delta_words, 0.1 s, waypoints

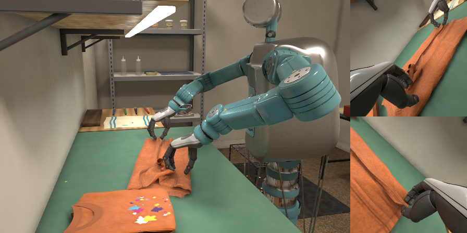R -70 387 1196, -9 100 -1, -99 -9 -13, 15, tips 16 35 122, 21 64 124, 4 66 124. L 15 381 845, -13 99 5, 93 14 -33, 31, tips 15 -24 124, 21 -69 126, 4 -69 125. Base. Camera 414, 0 24 97, 100 0 0

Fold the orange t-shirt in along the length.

R up 7 away 1 tipleft 1 open 3t499497501i500502501m500500500 L up 6 tipleft 1 open 1t500501500i500499500m500499500 B500500500
